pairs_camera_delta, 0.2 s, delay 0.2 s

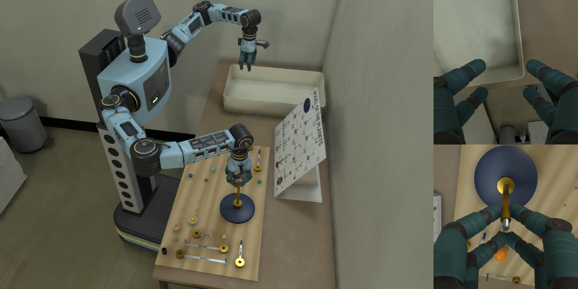R 78 131 1296, 0 70 71, -99 11 -10, 3, tips 19 -9 131, 19 10 131, -19 6 130, -19 -4 130. L 142 -373 1638, 0 70 71, -34 67 -66, 43, tips 19 30 131, 19 -29 131, -19 -29 131, -19 29 131. Base. Camera 1175, 0 -70 -71

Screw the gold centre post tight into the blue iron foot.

R: position x=+12 y=+2 z=-1 rotation rx=-0.2 ry=+26.2 rz=+26.3 grip=-3 thumb thumb_x=+0 thumb_y=+25 thumb_z=-15 index index_x=+0 index_y=-36 index_z=-25 middle middle_x=+0 middle_y=-31 middle_z=-23 ring ring_x=+0 ring_y=+32 ring_z=-24 | L: position x=+0 y=+0 z=+0 rotation rx=+0.0 ry=+0.1 rz=-0.1 grip=+1 thumb thumb_x=+0 thumb_y=+0 thumb_z=+0 index index_x=+0 index_y=+0 index_z=+1 middle middle_x=+0 middle_y=+0 middle_z=+1 ring ring_x=+0 ring_y=+0 ring_z=+1 | base forward=+0 left=+0 turn_left=+0.0
